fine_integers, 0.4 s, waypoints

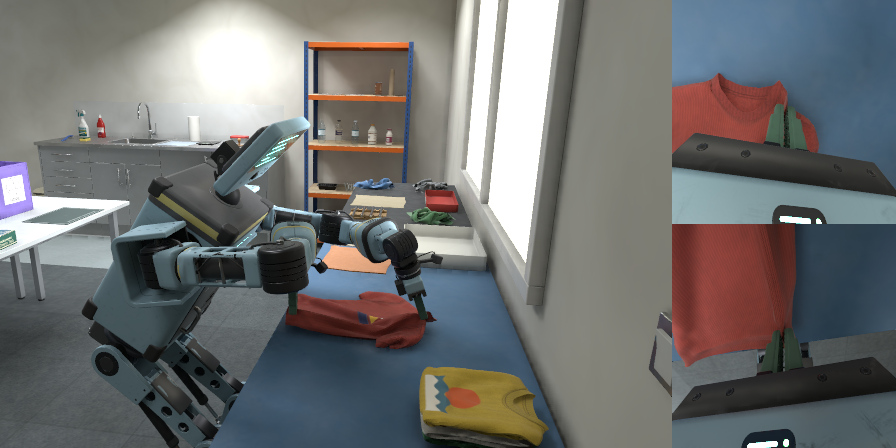R 337 -43 61, 1 -1 -100, 9 -100 1, 4. L 690 -6 64, 34 6 -94, 18 -98 0, 4. Base. Camera 662 -1271 662, -16 95 -27, 99 17 2
33700,-4318,6146,31313,1378,93,450,69011,-552,6354,-30511,-2800,-5382,371,0,0,0

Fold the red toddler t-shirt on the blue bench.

33764,-4397,6968,31301,1369,82,595,69133,-574,7183,-30509,-2787,-5379,0,12,-21,-1
